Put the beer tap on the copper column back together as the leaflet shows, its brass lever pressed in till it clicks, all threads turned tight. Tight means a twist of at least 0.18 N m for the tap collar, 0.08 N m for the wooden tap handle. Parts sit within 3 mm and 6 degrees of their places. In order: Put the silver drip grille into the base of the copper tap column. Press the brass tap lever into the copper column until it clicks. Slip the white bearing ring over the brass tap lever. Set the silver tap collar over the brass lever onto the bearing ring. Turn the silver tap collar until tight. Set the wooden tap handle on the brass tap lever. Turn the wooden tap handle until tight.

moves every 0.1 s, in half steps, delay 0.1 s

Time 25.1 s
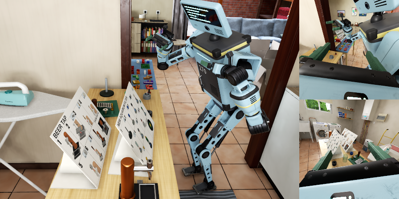C528 R504599626453506412417463541110e527662715 L582601550466506594592522532110e642663500

hold
B500501500
B502504501
B504508501
B505511502
B507515502
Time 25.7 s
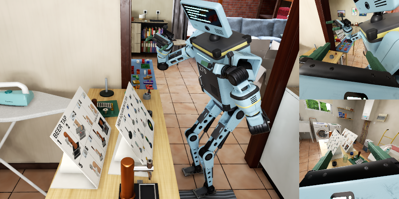C528 R504599622454506412417463541110e527662711 L582601547465506594592522533110e642663497

B509519503
B510522504
B511524504
B512527504
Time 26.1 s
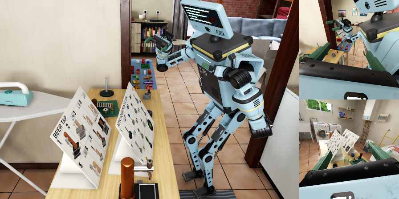C528 R503599613454506411416463540110e525662700 L582601538464506593592522534110e642663487

B513530505
B515532506
B516534506
B516536505
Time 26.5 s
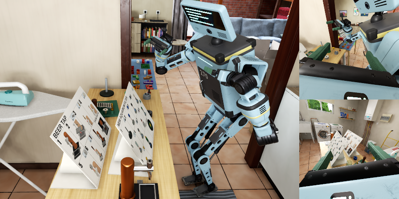C528 R502599596456506410416463539110e522662683 L582601522463506593591522535110e643663471

B516537505
B517537506
B518538507
B518538507
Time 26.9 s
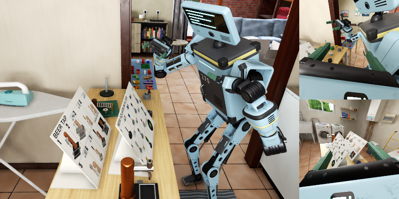C528 R501599576457506410415463537110e519662663 L582601504461506592590522537110e644663454

B517538506
B516537506
B516536506
B516534505
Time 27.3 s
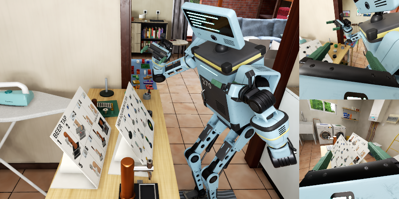C528 R500599553459506409414463536110e517662643 L583601482459506591590522539110e646663436

B515533505
B514531505
B513528505
B512525504
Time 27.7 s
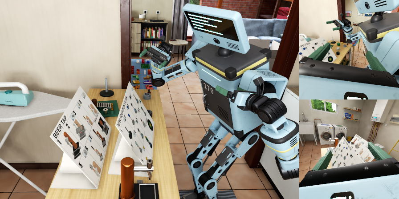C528 R500599537461506408414463534110e515662626 L583601468458506591589522540110e647663421

B510523504
B509520503
B507516503
B506512502
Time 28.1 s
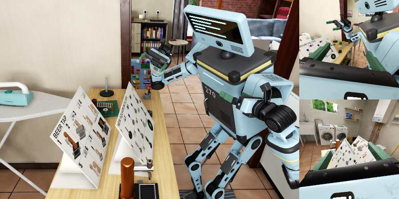C528 R500599525462506408413463533110e514662615 L584601457457506590589522541110e648663412

B504509501
B502505501
B503503501
B510507504
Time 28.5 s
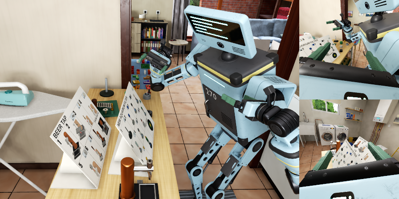C528 R500599521462506408413463533110e514662612 L585601453457506590588522541110e648663409

B522515508
B532522511
B536526513
B533523512
